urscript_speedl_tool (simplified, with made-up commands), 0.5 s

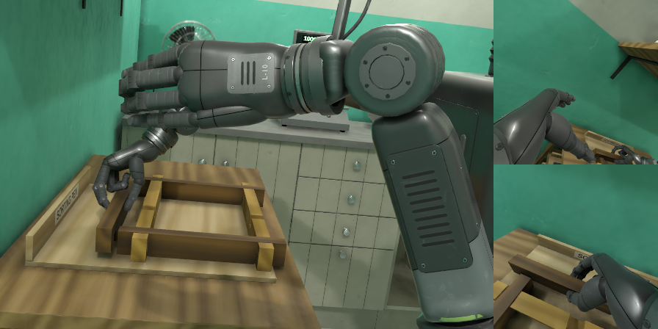R -215 342 1024, 3 91 -40, -100 0 -9, 20, tips 15 29 124, 23 64 125, 6 64 125, -10 40 60, -21 40 55. L -55 56 569, -41 33 85, 91 5 41, 96, tips 15 12 123, 21 -106 124, 4 -106 125, -13 -107 122, -28 -104 102. Base. Camera 406, 3 22 97, 99 -11 0

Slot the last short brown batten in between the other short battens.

right: speedl(in_tool([0.023, -0.076, -0.079, -0.17, -0.01, 0.39]), a=5)
right: rq_move(241)
right: set_thumb([0.000, 0.000, 0.000])
right: set_index([0.000, 0.000, 0.000])
right: set_middle([0.000, 0.000, 0.000])
right: set_ring([0.001, 0.001, -0.008])
right: set_little([-0.001, 0.001, -0.005])
left: speedl(in_tool([0.000, 0.001, 0.000, 0.00, 0.00, 0.00]), a=5)
left: rq_move(0)
left: set_thumb([0.000, 0.000, 0.000])
left: set_index([0.000, 0.000, 0.000])
left: set_middle([0.000, 0.000, 0.000])
left: set_ring([0.000, 0.000, 0.000])
left: set_little([0.000, 0.000, 0.000])
set_base([0.000, 0.000, 0.000])
